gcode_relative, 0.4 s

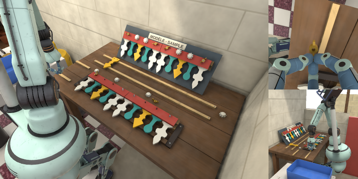R 166 276 83, 0 0 -100, 95 -30 0, 0, tips 0 -9 146, 7 5 147, -6 3 146. Base. Camera -143 -540 676, 55 43 -71, 60 -80 -2

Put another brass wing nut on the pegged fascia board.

G91 G1 X53.8 Y-68.9 Z11.3 A0.2 B0.1 C0.3 S0.0
M100 (thumb) 0.0 1.9 -1.0
M100 (index) -1.0 -0.6 -0.5
M100 (middle) 1.0 -0.7 -0.8
